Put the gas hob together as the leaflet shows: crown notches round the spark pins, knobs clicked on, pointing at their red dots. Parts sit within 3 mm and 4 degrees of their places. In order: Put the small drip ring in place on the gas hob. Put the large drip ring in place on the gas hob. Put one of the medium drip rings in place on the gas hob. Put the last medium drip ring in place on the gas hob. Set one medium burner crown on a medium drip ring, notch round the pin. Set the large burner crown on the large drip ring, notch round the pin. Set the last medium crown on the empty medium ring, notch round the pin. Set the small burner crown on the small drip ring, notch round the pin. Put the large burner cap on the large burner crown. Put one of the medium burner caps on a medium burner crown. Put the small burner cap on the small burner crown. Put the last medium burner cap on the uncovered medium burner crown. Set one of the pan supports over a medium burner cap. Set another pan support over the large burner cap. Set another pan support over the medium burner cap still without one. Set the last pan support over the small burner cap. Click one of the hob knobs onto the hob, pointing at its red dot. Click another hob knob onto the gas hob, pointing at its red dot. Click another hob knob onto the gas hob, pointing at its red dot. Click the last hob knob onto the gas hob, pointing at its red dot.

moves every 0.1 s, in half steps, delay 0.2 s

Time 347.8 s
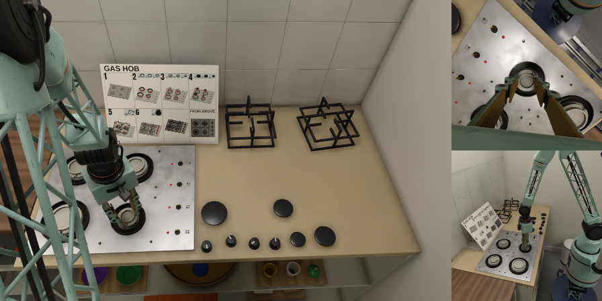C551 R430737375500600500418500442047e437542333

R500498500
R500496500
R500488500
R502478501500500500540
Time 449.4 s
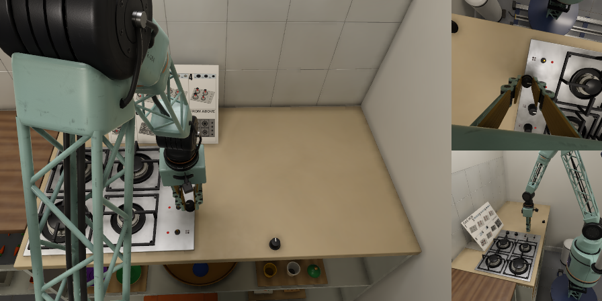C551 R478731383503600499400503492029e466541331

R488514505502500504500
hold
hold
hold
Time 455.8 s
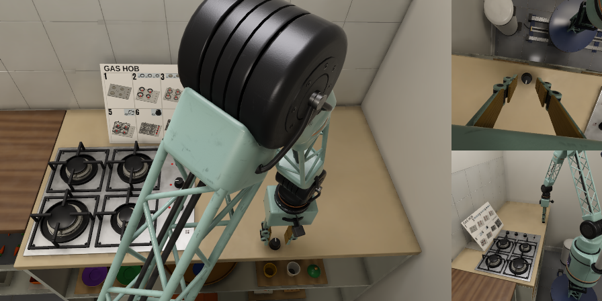C551 R548737356500600500400500495053e512547317

R501514498
hold
R500502500
hold
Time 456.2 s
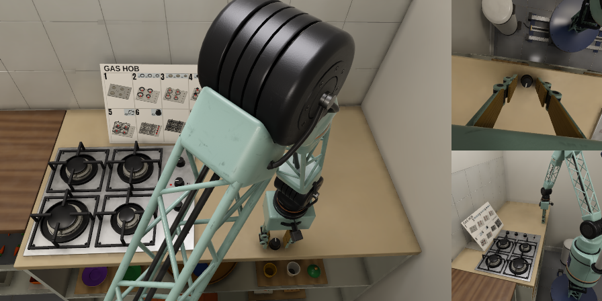C551 R549743356500600500400500495052e516551321

hold
hold
hold
hold
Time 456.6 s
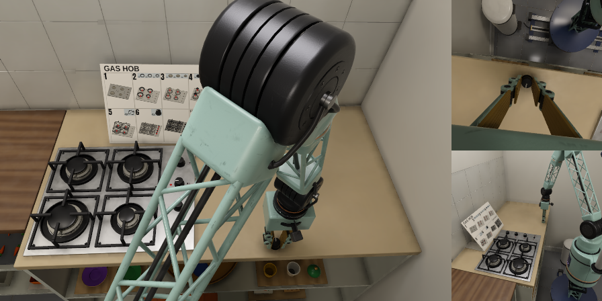C551 R549743356500600500400500495029e516551321

R500490500
R496474499
R479456500500494500500
R456448505500486500500
R424454510498464499500
R400466513500440500500
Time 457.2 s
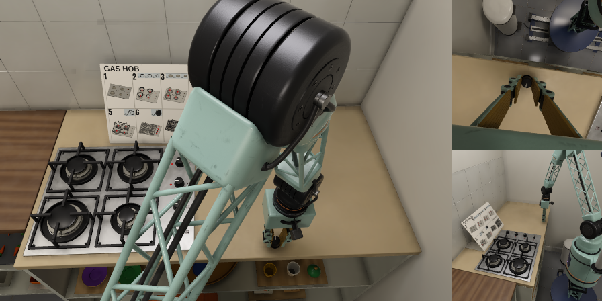C551 R547738356500600500400500493029e512547318

R386480514499422502500
R385488513499416504500
R382494513498414506500
R382498511498414506500
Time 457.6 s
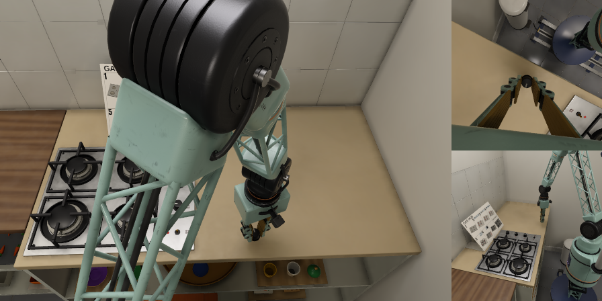C551 R528730358503600500410502456029e496540316

R382500513501412506500
R383504515501412506500
R382506513499416507500
R382508513499422507500
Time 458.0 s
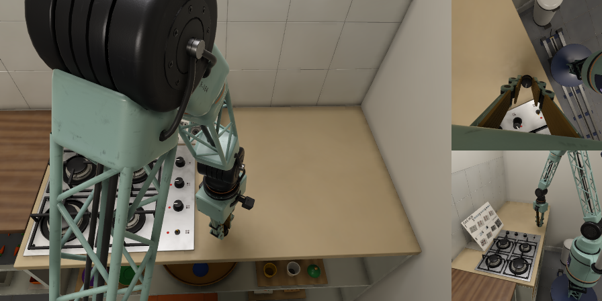C551 R503730361503600500454501411029e481537317

R392512511499442507500
R409518510501466506500
R440520507499484507500
R466520503
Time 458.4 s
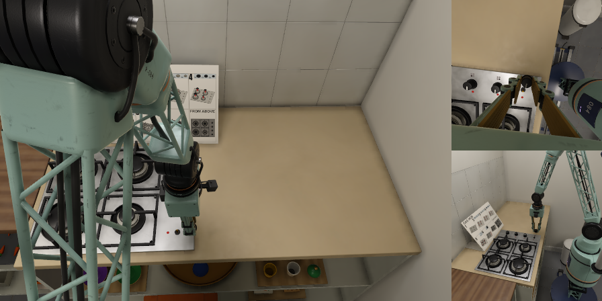C551 R479731364503600500507500400029e467537321

R489514501501500506500
R497506500
hold
hold
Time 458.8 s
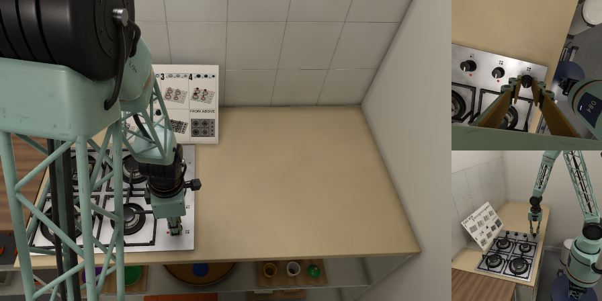C551 R470735364501600500514500401029e464539326

R499506502
R499512502
R500518500
R500520500
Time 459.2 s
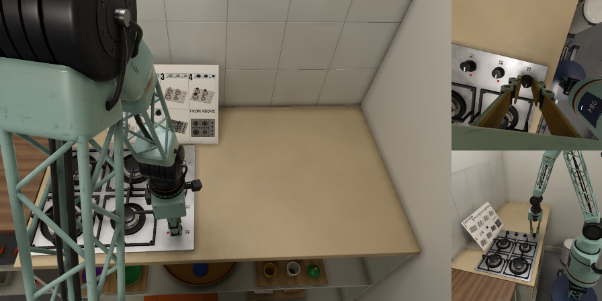C551 R470735364500600500514500401029e464539326

R500522500
R500520500
R502518501
R500518500
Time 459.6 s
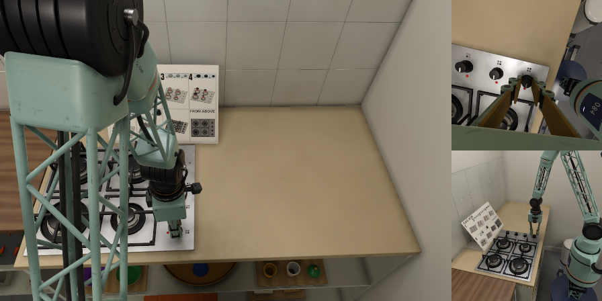C551 R470739364500600500514500401029e465542331

R500522500
R500528500
R500530500
R500528500
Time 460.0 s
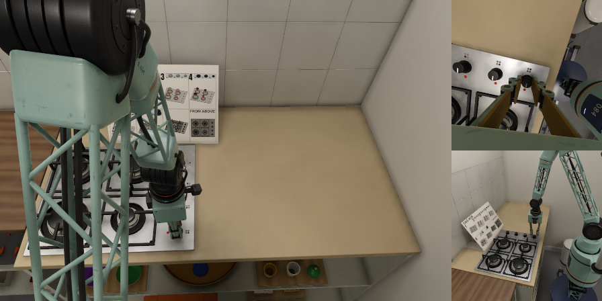C551 R470740364501600500514500401029e465542333

R500518500
R500510500
R500502500
R500498500
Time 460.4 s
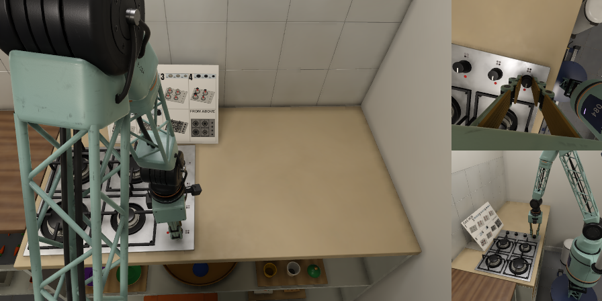C551 R470740364501600500514500401029e465542333

hold
hold
R500500500500500500500
hold
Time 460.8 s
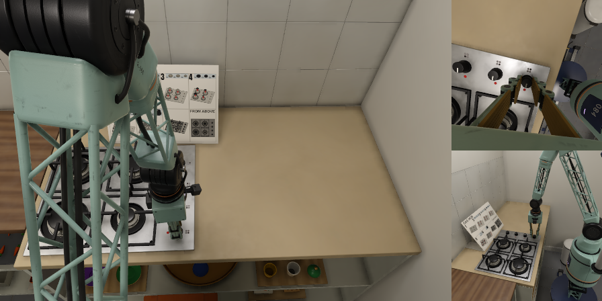C551 R470740364501600500514500401029e465542332

hold
hold
R500500500500502503512
hold
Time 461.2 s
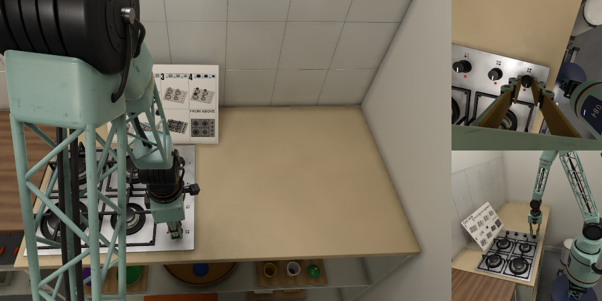C551 R470740364502600500515500401029e464542333

hold
hold
R500500500
R500490500
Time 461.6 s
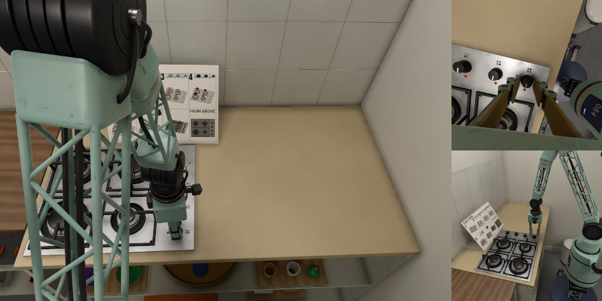C551 R470740364500600500514500401041e465542332

R500474500
R500456500
R502440501
R496418502499500502500
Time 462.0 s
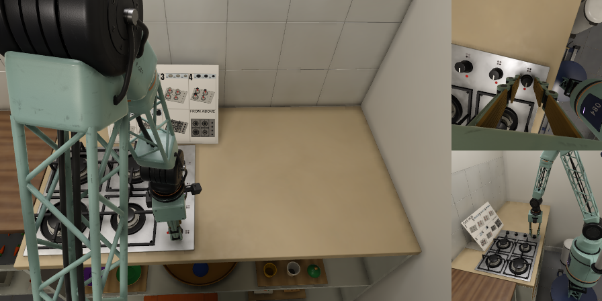C551 R470738364501600500514500401041e464541330

R491398505499500502540
R473390517499500502540
R452394533497500500540
R436416545497500500540
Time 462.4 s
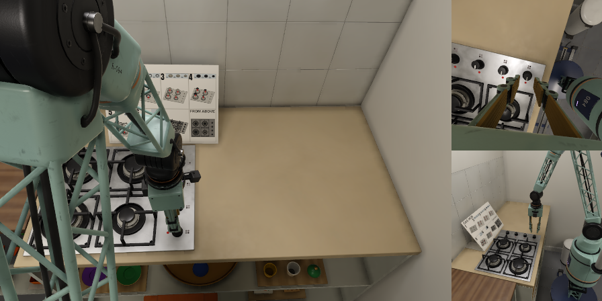C551 R470721365500600501514501401041e461532311

R428442549499500502540
R440470541500500503540
R457484529500500503540
R479494516500500503540
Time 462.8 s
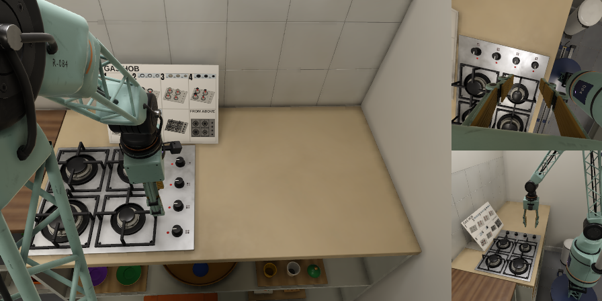C551 R458703373501600500514500401083e453527298

R491498505500500503540
R500500500502500504540
R501500498500500503536
hold
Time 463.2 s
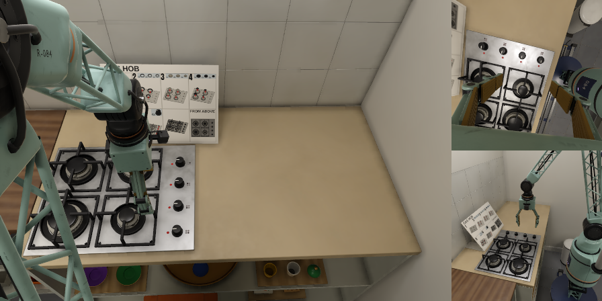C551 R452701377502600499514499401140e451527299

hold
hold
hold
hold
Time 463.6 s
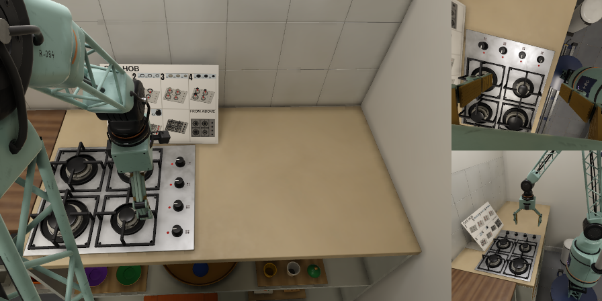C551 R452701377500600500514499401176e451527299

hold
hold
hold
hold
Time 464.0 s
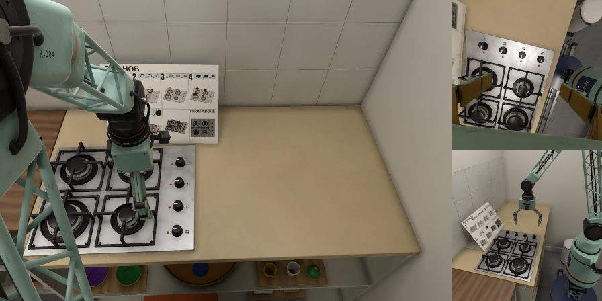C551 R452701377500600500514500401176e451527299

hold
hold
hold
hold
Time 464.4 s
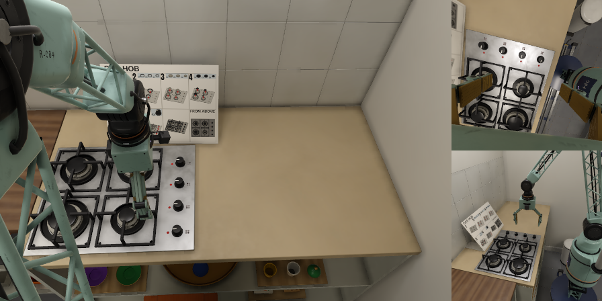C551 R452701377500600500514500401176e451527299

done
